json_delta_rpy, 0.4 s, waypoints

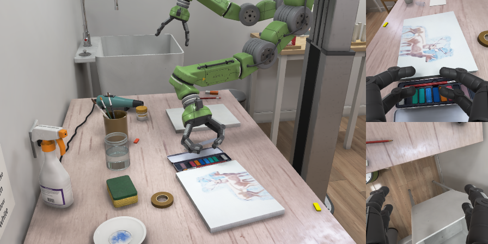R 559 -171 244, 31 10 -95, 95 -8 30, 126, tips 18 -74 147, 18 74 147, -18 74 147, -18 -74 147. L 417 579 61, -32 66 -68, 94 29 -16, 36, tips 18 26 131, 18 -26 131, -18 -26 131, -18 29 131. Base. Camera 474 1520 592, 2 -91 -42, -100 -2 0

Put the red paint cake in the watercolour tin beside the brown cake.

{"right": {"position": {"x": 0.0, "y": -0.3, "z": -0.1}}, "left": {"position": {"x": 1.5, "y": 18.6, "z": 53.8}, "rotation": {"roll": 14.1, "pitch": 23.5, "yaw": -13.1}, "grip": 0.31, "thumb": {"thumb_x": 0.0, "thumb_y": 1.0, "thumb_z": 0.0}, "index": {"index_x": 0.0, "index_y": -1.6, "index_z": -0.1}, "middle": {"middle_x": 0.0, "middle_y": -1.8, "middle_z": -0.1}, "ring": {"ring_x": 0.0, "ring_y": -1.3, "ring_z": -0.8}}}
